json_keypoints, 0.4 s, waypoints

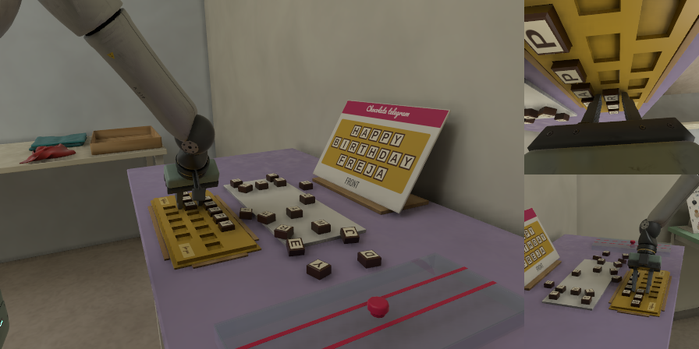R 466 416 27, 0 59 -81, -100 0 0, 36. Camera 325 -421 322, 35 90 -27, 93 -38 -4
{"arm": {"points": [465.9, 344.6, 124.0, 494.1, 415.7, 27.3, 437.7, 415.6, 27.3]}}

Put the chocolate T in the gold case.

{"arm": {"points": [465.8, 344.5, 133.4, 496.8, 415.7, 36.8, 435.0, 415.6, 36.7]}}
